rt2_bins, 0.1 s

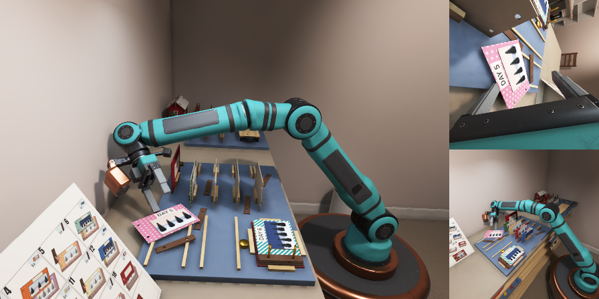R 272 -842 84, 67 47 -57, 47 33 82, 110. Base. Camera 969 -741 532, -92 10 -38, 9 99 5

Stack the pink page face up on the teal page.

0 130 127 128 121 138 128 0 128 128 128
